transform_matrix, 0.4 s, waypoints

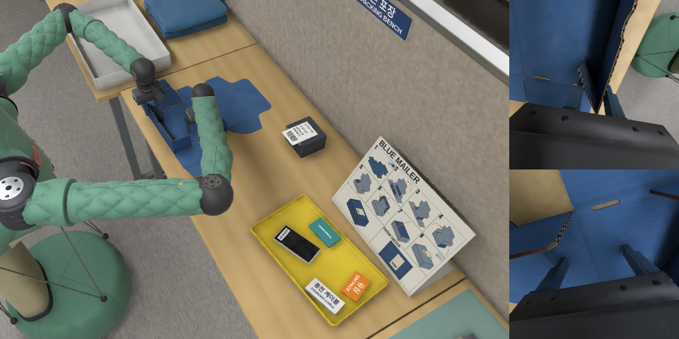R 742 37 17, -1 26 -97, -100 -4 0, 100. L 593 164 52, 0 0 -100, -100 -6 1, 33. Base. Camera 285 -1200 1421, 30 53 -79, 87 -49 1
right matrix: 0.040 -0.999 -0.011 0.742 -0.966 -0.042 0.255 0.037 -0.255 0.001 -0.967 0.017; gripper: 0.100
left matrix: 0.055 -0.998 -0.005 0.593 -0.998 -0.055 -0.003 0.164 0.003 0.005 -1.000 0.052; gripper: 0.033
base: 0.000 0.000 0.000

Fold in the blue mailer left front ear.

right matrix: 0.039 -0.999 -0.014 0.742 -0.967 -0.041 0.253 0.036 -0.253 0.003 -0.967 0.004
left matrix: 0.054 -0.999 -0.004 0.601 -0.999 -0.054 -0.003 0.194 0.002 0.004 -1.000 0.061; gripper: 0.038
